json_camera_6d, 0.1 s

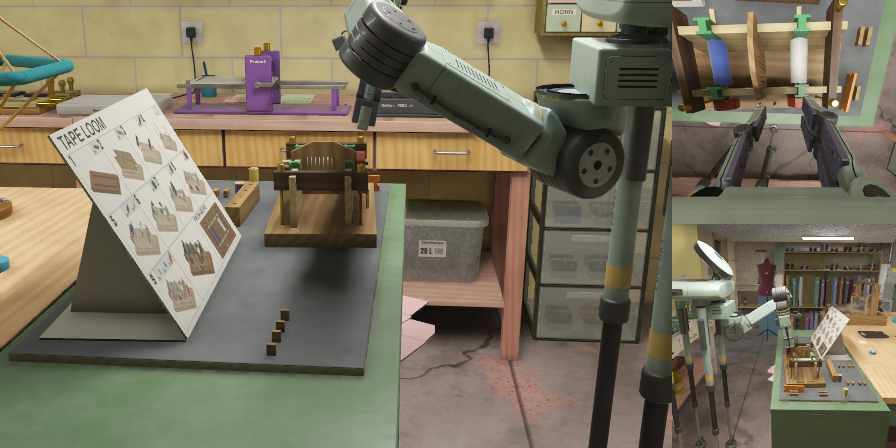R 53 -199 1497, -19 93 30, 6 -30 95, 45. Base. Camera 1306, 0 -96 -29
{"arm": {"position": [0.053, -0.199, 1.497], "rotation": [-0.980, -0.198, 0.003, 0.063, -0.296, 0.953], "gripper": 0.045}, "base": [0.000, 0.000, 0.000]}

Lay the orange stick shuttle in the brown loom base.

{"arm": {"position": [0.050, -0.216, 1.549], "rotation": [-0.986, -0.162, 0.032, 0.080, -0.298, 0.951], "gripper": 0.013}, "base": [0.000, 0.000, 0.000]}
